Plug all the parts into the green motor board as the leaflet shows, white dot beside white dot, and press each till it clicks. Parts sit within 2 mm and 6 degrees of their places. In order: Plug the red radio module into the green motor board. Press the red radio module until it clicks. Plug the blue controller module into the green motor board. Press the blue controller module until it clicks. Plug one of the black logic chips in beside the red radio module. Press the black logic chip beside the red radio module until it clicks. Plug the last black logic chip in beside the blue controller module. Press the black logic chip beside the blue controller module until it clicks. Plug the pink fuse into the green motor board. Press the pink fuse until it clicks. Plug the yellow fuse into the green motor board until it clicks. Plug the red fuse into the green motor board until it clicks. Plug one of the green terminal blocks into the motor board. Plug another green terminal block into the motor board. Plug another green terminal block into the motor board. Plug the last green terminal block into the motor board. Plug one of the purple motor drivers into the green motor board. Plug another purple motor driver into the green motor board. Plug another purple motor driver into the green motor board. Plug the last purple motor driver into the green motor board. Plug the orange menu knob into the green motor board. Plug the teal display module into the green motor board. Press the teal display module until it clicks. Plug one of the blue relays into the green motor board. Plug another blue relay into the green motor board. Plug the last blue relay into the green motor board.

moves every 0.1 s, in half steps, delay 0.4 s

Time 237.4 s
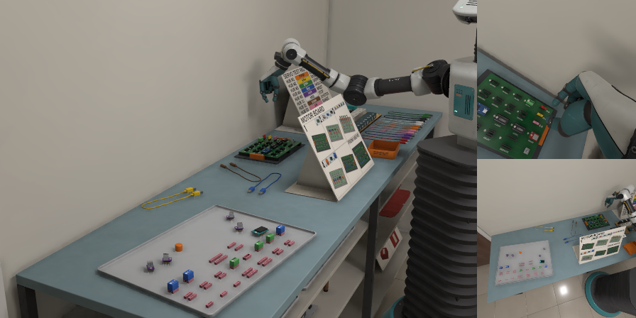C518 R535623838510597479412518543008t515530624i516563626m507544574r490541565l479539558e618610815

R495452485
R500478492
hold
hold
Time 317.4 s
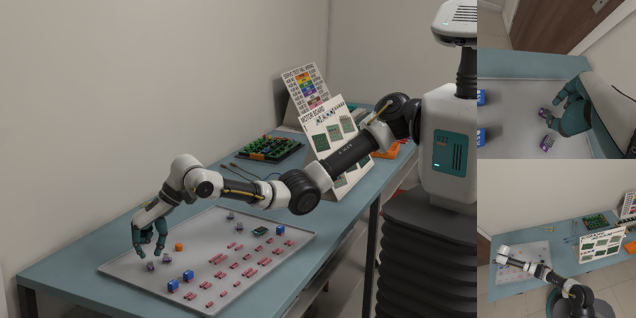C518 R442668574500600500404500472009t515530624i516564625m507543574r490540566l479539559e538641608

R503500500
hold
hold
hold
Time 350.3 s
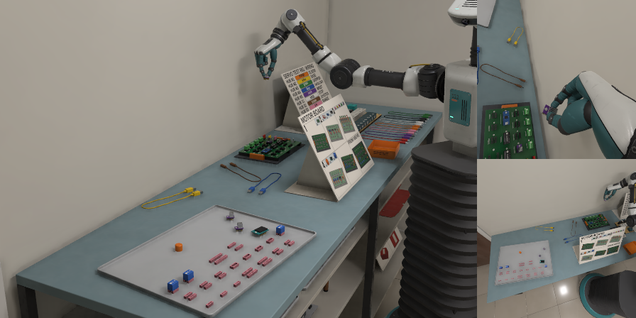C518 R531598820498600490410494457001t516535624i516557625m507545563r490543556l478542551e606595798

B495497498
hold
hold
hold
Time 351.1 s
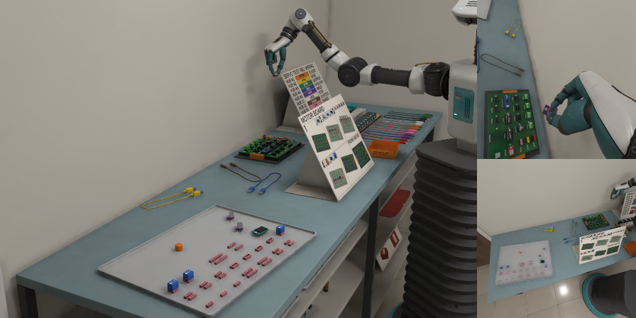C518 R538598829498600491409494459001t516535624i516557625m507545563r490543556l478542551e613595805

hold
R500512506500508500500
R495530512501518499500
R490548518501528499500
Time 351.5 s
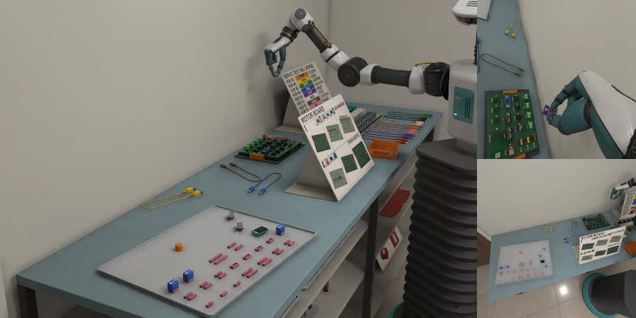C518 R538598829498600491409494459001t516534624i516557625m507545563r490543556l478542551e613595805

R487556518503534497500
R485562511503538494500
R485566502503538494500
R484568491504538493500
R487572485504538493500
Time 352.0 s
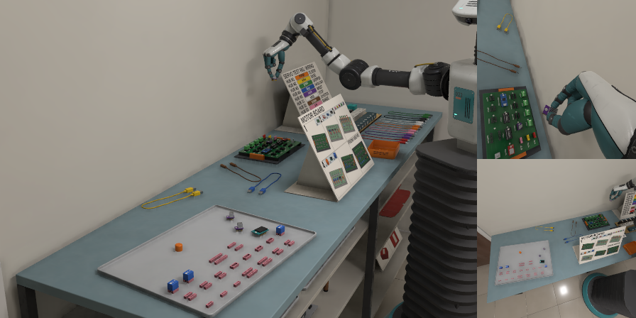C518 R536605832498600491405496470001t516534624i516557625m507545563r490543556l478542551e618601810

R486580477505538494500
R487584475504538496500
R490588472506538497500
R491590471504538498500
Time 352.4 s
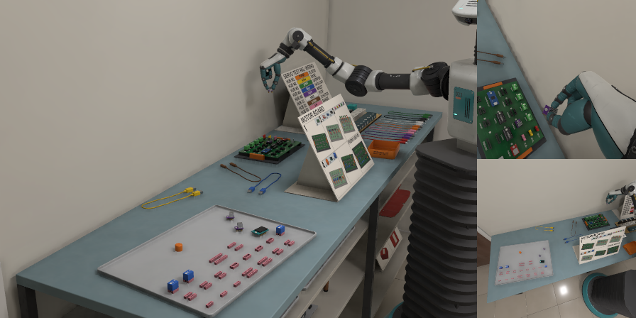C518 R532618832501600494400501495001t516534624i516557625m507545563r490543556l478542551e624608815

R497594468504538501500
R500592467504538504500
R503588470506536508500
R503578473505532510500
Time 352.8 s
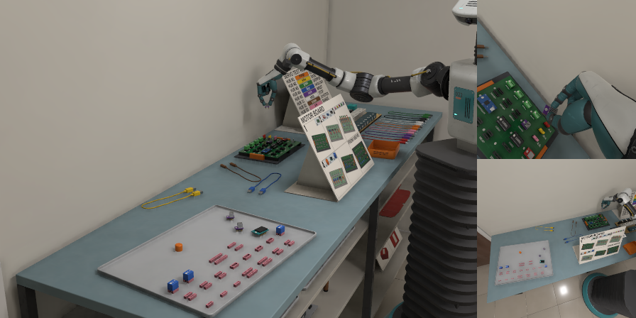C518 R529637827503600497403504523001t516534624i516557625m507545563r490543556l478542551e627616815

R505564480503524508500
R505548486503516506500
R504526493
hold
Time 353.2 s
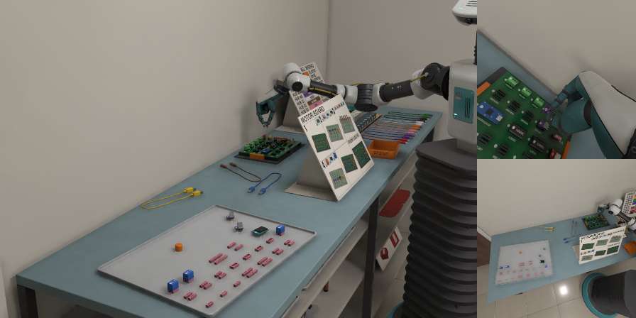C518 R529655822499600499411499546001t516534624i516557625m507545563r490543556l478542551e631627813

hold
hold
hold
hold
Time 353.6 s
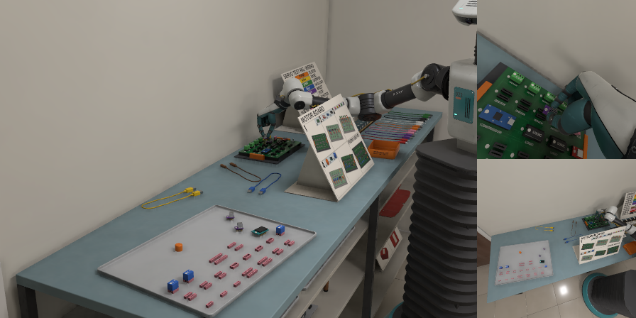C518 R529662820496600501415496552001t516534624i516557625m507545563r490543556l478542551e632632810

R500494500
hold
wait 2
R504506501
R504514501
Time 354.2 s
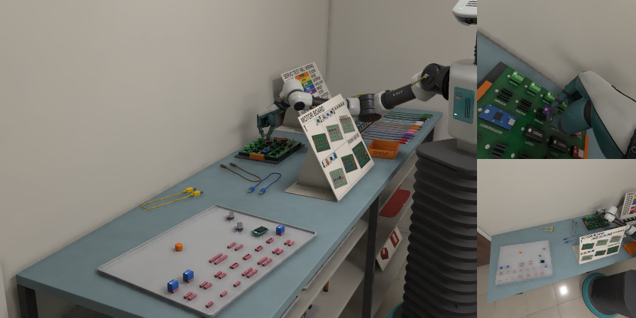C518 R528661820496600501414497552001t516534624i516557625m507545563r490543556l478542551e631632810

R503518500500498500500
R501512499
R503508500
R503506500t500514496
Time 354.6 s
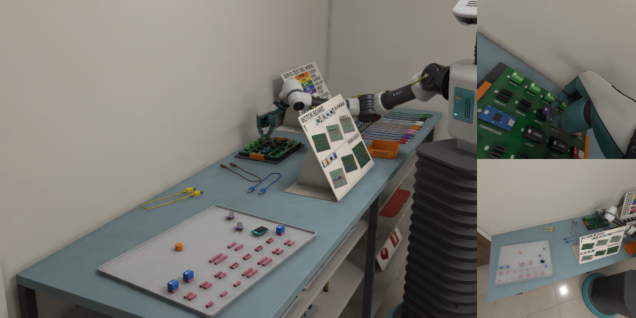C518 R529663821497600501414497552001t516534624i516557625m507545563r490543556l478542551e631632810

R503504500
R503502497
R504502498
R504502498
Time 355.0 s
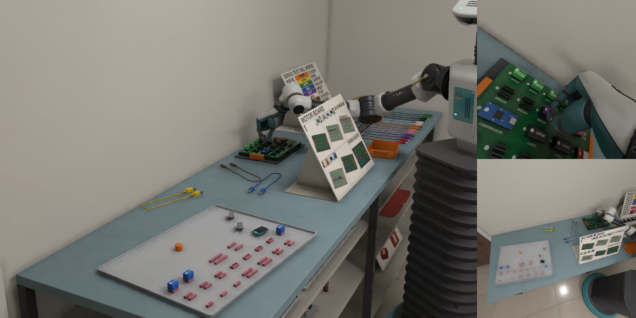C518 R528666821497600501414497551001t515535624i516557625m507545563r490543556l478542551e632634809

R503502500
hold
hold
hold
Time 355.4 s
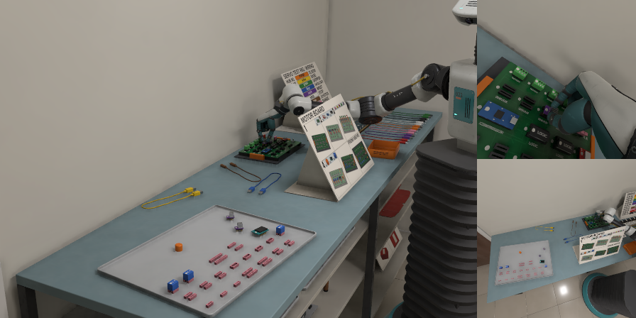C518 R528666820496600501414496551001t514535624i516557625m507545563r490543556l478542551e632634809

R504496501
R503492500
R504486498
R504482498
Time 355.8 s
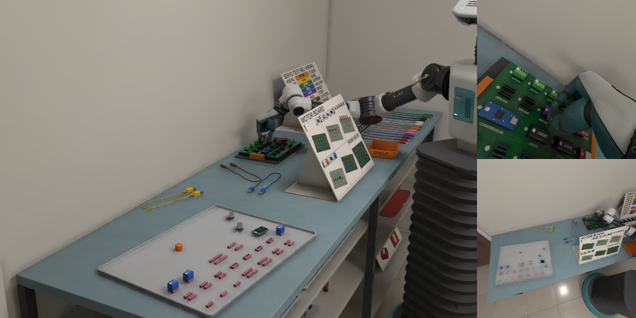C518 R528667820496600501414496551001t514535624i516557625m507545563r490543556l478542551e632634809

hold
Rt503513496
hold
R501494499
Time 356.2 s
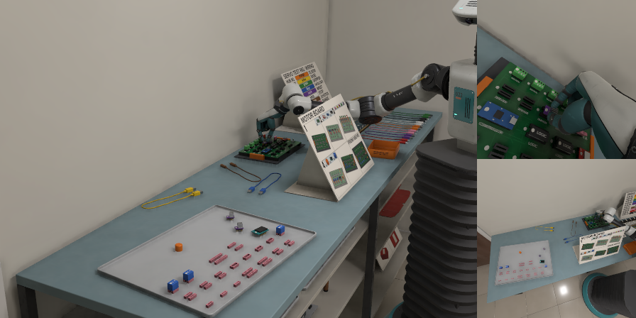C518 R528665821497600501414497551001t514535624i516557625m507545563r490543556l478542551e632633809

hold
hold
R504498498
R504500498500498500500
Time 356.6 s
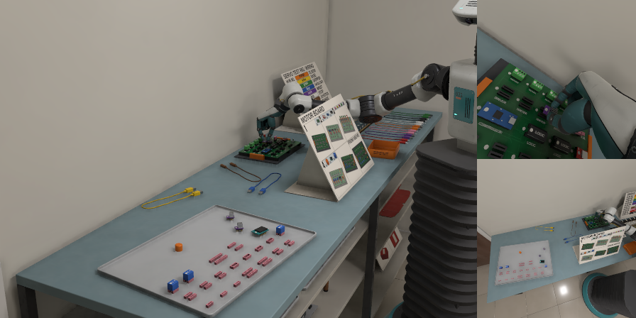C518 R528665821497600501414497551001t515535624i516557625m507545563r490543556l478542551e632633810

R504502498
R501502499
R501504499
R501504499
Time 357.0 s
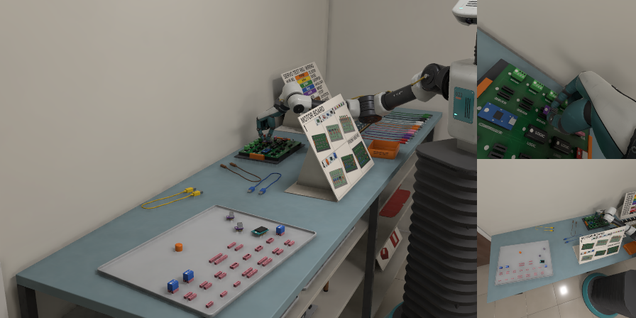C518 R528665820497600501414497550001t515535624i516557625m507545563r490543556l478542551e632633810

R504502498
R504502498
hold
hold
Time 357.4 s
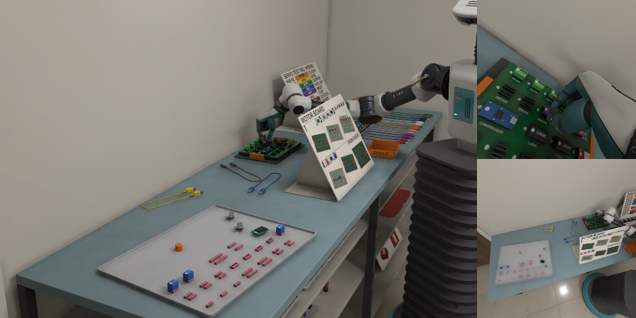C518 R528666820497600501414497550001t515535624i516557625m507545563r490543556l478542551e632634809

hold
R503498500
R503500500
R503504500
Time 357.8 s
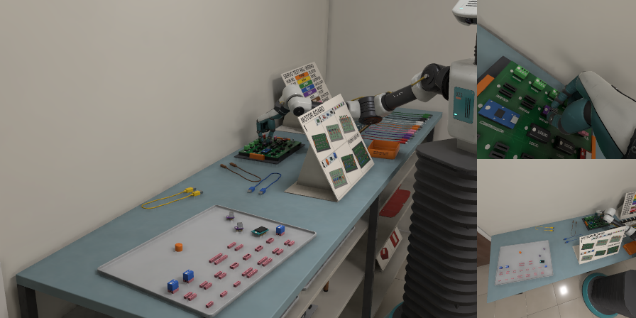C518 R528667820497600501413497550001t515535624i516557625m507545563r490543556l478542551e632634809

R504504498
R504506498
R504506498
R503506500
hold
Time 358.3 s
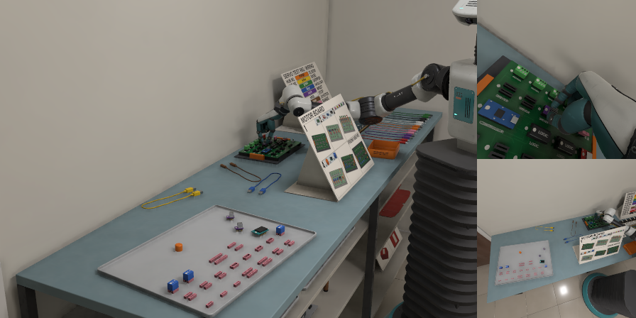C518 R528668820496600501413497550001t515535624i516557625m507545563r490543556l478542551e632634809

hold
R504502498t501510497i502490497
R504498498t500503499i500497499
Rt500499500i500501500
Rt500497500i499503500
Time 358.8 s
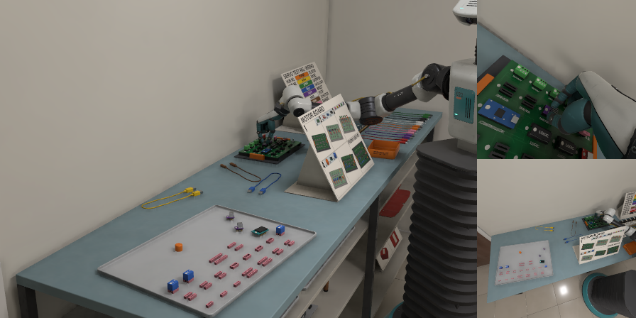C518 R528668820496600501413496550001t515535624i516557625m507545563r490543556l478542551e632635809

R503494500t500496500i500503500
R501484499
R501470499i500502500m500500502r500499501l500499501
R504460498i499502500m500500504r500499502
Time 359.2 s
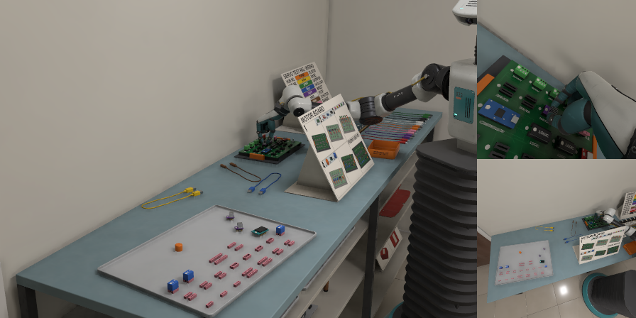C518 R528668820497600501414497550005t515532624i516560625m507545563r490543556l478542551e632635809

R503452500m500499504r500498506l500499504
R503442503m500497505r500499504l501499504
R502422507m499498505r500499503l501499506
R504404514501500499500m499500503r500498503
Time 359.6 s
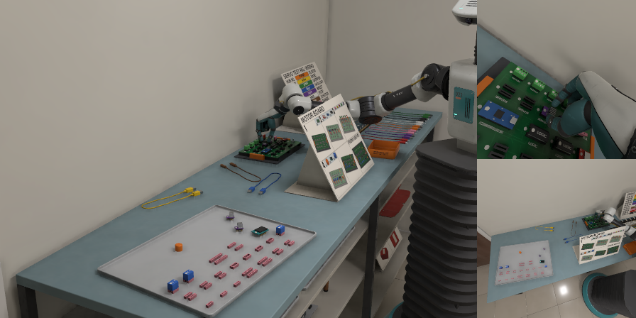C518 R528663821497600501414497550009t515530624i515563625m507545566r490542557l478541551e632633810

R505392524500500497500m500500502r500498503l500499504
R509386529499500499500m500500502r500499503l500500502
R513386536497500500500m500500502
R516388539496500499500m500500502r500501501
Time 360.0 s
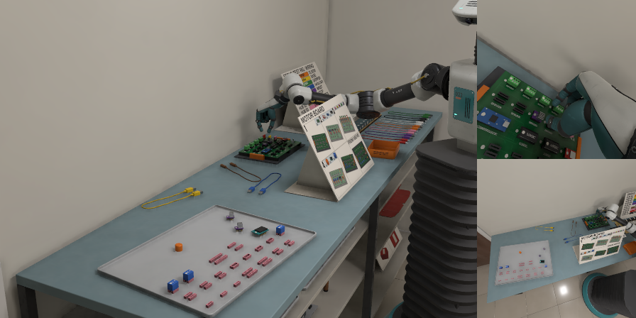C518 R528649822497600501414497550008t515530624i515563625m506543570r490540562l479539558e630627812

R522390541493500499500m500501502r500501501
R525390541490500502500r500501501
R530390544489498503500
R533392541483496504500r500500501
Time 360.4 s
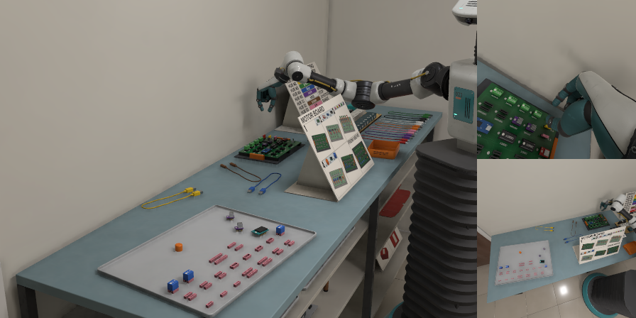C518 R530631829498600500414498550008t515530624i515563625m506542572r490539564l478539559e626617814

R533396532479494505500
R529404518475494507500
R512412492472494507500
R491420462472494507500
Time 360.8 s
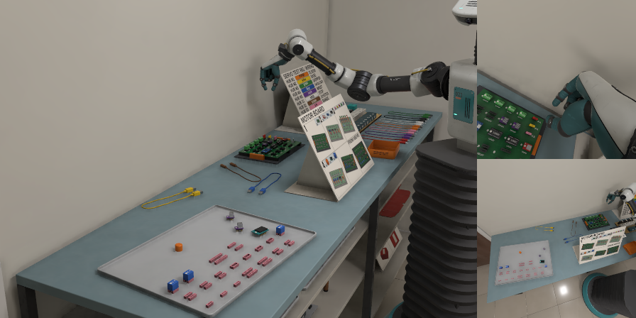C518 R534611837496600491413501549008t515530624i515563625m506543574r490540565l479539559e623608814

R476434440479494505500
R471448436489496503500
R482466454
R493484478499500501500
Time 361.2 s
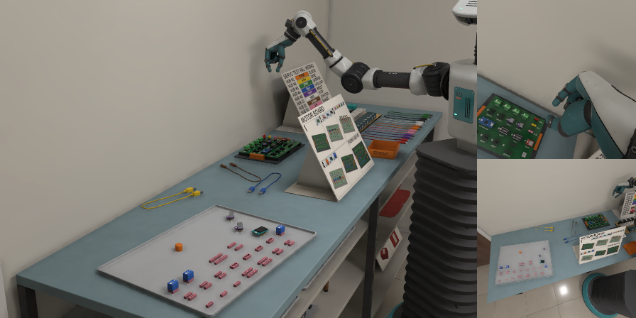C518 R536594836493596473411506545008t515530624i515563625m506543574r490540566l479539559e613598806

R504494496
hold
R504496498
B501501500
